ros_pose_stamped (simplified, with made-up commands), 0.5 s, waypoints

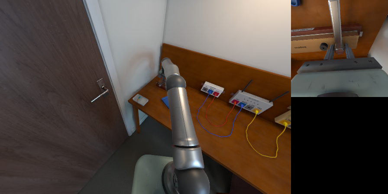R 795 40 839, 21 -13 -97, 53 85 0, 34. Camera 11 158 1459, 66 7 -75, 10 -99 0
pose: {position: {x: 0.7950, y: 0.0399, z: 0.8386}, orientation: {x: 0.275, y: 0.954, z: -0.033, w: 0.119}}
gripper: {position: 0.0344}

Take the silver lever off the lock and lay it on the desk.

pose: {position: {x: 0.7951, y: 0.0400, z: 0.8530}, orientation: {x: 0.274, y: 0.954, z: -0.033, w: 0.119}}
gripper: {position: 0.0182}
